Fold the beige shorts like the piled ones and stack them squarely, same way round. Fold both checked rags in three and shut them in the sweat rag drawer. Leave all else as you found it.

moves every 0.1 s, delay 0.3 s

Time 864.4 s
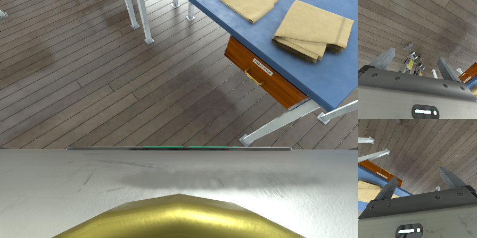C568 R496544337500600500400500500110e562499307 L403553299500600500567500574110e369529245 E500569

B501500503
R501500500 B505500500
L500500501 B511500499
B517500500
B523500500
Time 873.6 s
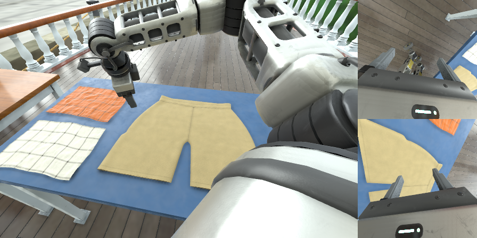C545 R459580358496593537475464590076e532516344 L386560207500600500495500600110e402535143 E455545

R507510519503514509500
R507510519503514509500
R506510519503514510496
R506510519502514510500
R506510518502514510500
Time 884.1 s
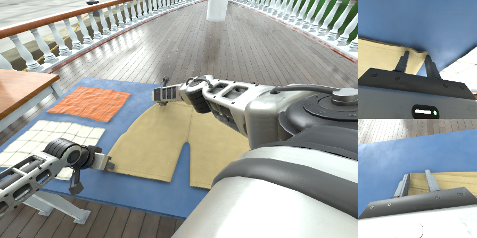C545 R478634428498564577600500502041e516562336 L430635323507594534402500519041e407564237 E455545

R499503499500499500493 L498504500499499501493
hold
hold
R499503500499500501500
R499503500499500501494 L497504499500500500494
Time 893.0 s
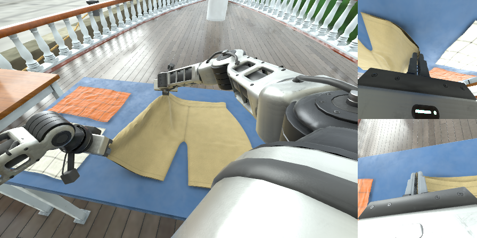C545 R483618427494567574600508500005e533549343 L440608320507592538402500518004e402553237 E455545

R512487498499501503500 L523477498502501499500
R513488498499501503500 L524480498502501500500e505490509
R513489498499501502500 L524482499502500500500e505489509
R513490498499501502500 L523484499503500499500
R513491498499500503500 L522485500503500498500
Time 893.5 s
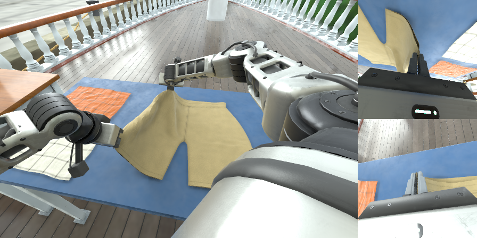C545 R489611426492568573599513499005e543544344 L452594320508591542402500519004e403548240 E455545

R514492498499500503500 L523486500503501497500
R515492498498501502500 L523487501503501497500
R516492498498501502500 L523488501503501498500
R517493497499501503500 L523490502503500498500
R517494497499501503500 L524491502503500498500
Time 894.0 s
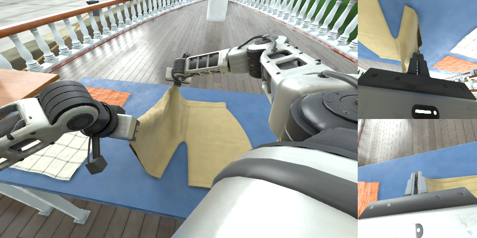C545 R496606425490569572598517498005e553540343 L465586319511588546402502519004e406544245 E455545

R516495498499500502500 L523492502503501498500
R510497498 L513495502
L504499501501500499500
hold
hold
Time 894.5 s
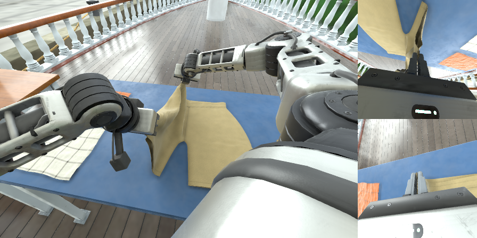C545 R505602423488570570598521496005e562538340 L478581321514585551402504520004e412544250 E455545

hold
hold
hold
hold
hold
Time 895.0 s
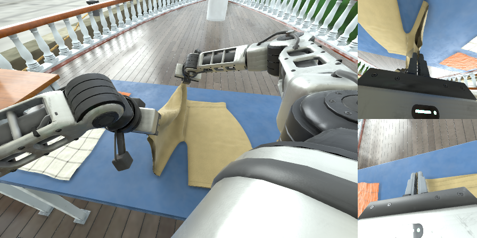C545 R505602423487570570598521496005e563538340 L478581321514585551402505520004e412544250 E455545

hold
hold
hold
hold
hold
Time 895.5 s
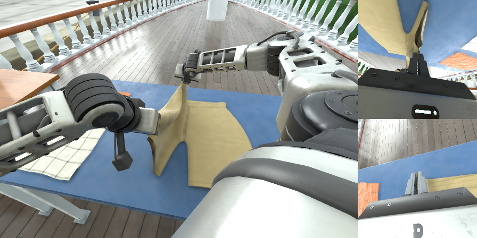C545 R505602423487570570598521496005e563538340 L478581321514585551402505520004e412544250 E455545

hold
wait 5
R513499498501501501500 L508498501501500499500
R526500496501502500500 L517497501501500498500
R531500495501502500500 L520497502501501498500
R529500495502502500500 L518497503502501497500
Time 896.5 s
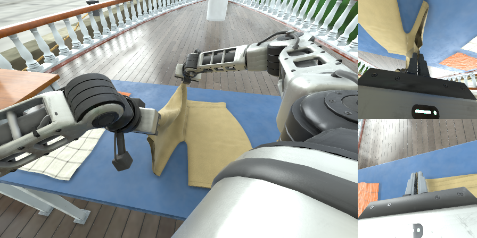C545 R506602423487570570598521496005e563538340 L478581321514585551402505520004e412544250 E455545

R527500495502502499500 L516498503502501497500
R527501495501503500500 L515499502502501497500
R528503495 L515500503502500497500
R528505495500501502500 L514500503501500498500
R527509495499501503500 L514501503501501498500
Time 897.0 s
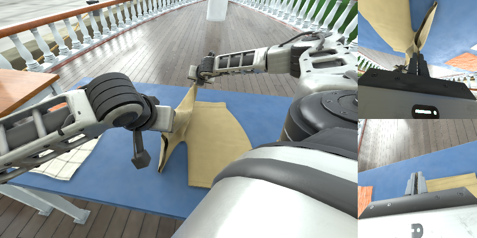C545 R522602420491568573598521493005e574536335 L488579322519582553403509521004e417545254 E455545

R526512495499501503500 L513502503502501498500
R523514496499501502500 L511502503502501497500
R521514496499501502500 L510502504502500497500e504501502
R519514497499502503500 L509503505501500498500
R517515498 L508503505501501498500
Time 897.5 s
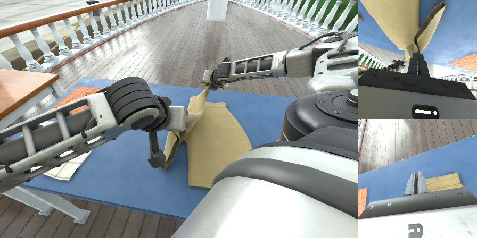C545 R537607418490568573596525491005e583535329 L496580324523580556403512522004e422547256 E455545

R515516498499501502500 L507504504501501498500
R513516497499501503500 L506504504501501498500
R511516498 L506504504501500498500
R509517498499501502500 L505503504501500498500
R507517499499501502500 L504503503
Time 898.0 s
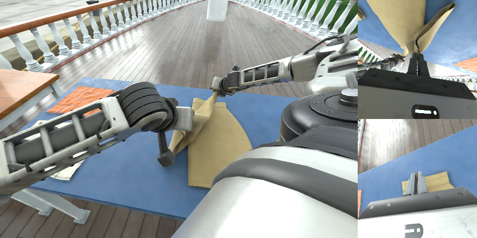C545 R546615416488569572595529488005e585535327 L500582326527578557404516523004e425548257 E455545

R505515499500500502500 L503502502500501499500
R503512499500500502500 L503502502
R502509500 L502501501501500499500
R502508500499501501500e498507499 L502501500
R502510500e500511497 L501501501
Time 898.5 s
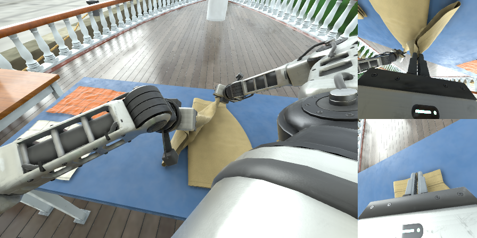C545 R551624415486569571594532487005e583537329 L502584328529577557405518524004e426550257 E455545

R502513500500501502500e500514497 L501501501500500499500
R502511500e501514497
hold
hold
hold
